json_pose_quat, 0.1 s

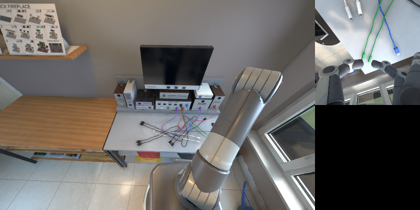R 381 -370 106, -1 -7 -100, 83 -56 3, 19, tips 0 -22 158, 30 125 157, 0 20 160, -30 125 157. Base. Camera 19 153 920, 68 -3 -74, -4 -100 0
{"arm": {"position": [0.381, -0.370, 0.106], "rotation": [0.031, 0.884, 0.466, -0.021], "gripper": 0.019, "thumb": [0.000, -0.022, 0.158], "index": [0.030, 0.125, 0.157], "middle": [0.000, 0.020, 0.160], "ring": [-0.030, 0.125, 0.157]}, "base": [0.000, 0.000, 0.000]}

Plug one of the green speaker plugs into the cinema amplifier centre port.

{"arm": {"position": [0.370, -0.373, 0.093], "rotation": [0.029, 0.911, 0.412, -0.023]}, "base": [0.000, 0.000, 0.001]}
